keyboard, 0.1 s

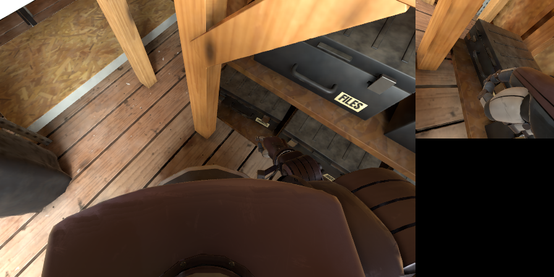R 183 587 176, 0 100 0, -10 0 100, 0, tips 27 66 79, 24 93 102, 4 34 53, -8 32 49, -18 31 46. Camera 895, 0 93 36, 100 0 0

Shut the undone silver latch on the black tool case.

> f3 w1
